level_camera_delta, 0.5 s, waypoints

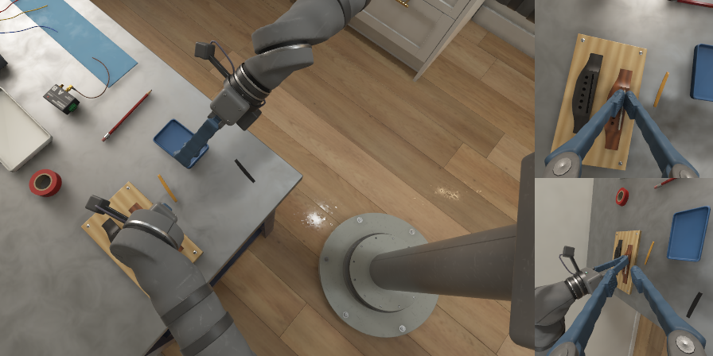R -145 565 224, -67 62 -41, 21 69 69, 26. L -254 697 119, -34 90 28, 63 0 77, 0. Camera 735, 0 96 29, 100 0 0

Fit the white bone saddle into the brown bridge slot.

R500500500500500500500 L520432490500500500565
